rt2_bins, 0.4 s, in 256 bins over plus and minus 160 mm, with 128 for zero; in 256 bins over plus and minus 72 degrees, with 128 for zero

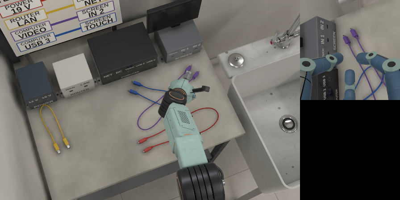R 516 -262 147, 42 -53 -74, -49 55 -68, 26, tips 0 -21 146, 18 10 146, -18 10 146. Base. Camera 83 145 1454, 31 -18 -93, -48 -88 1

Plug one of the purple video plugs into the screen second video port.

0 126 127 128 129 128 125 208 128 128 128 128 128 128 128 128 128 128 128 128
